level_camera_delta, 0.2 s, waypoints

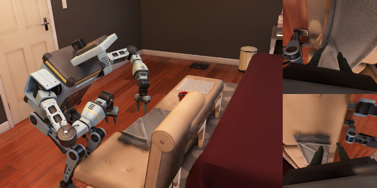R -223 864 1470, 3 94 33, -98 -3 20, 43. L -35 972 1797, -12 96 -24, 88 -1 -48, 50. Camera 1546, -2 42 91, 100 4 0

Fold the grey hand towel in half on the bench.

R500500500 L497530502501500499500
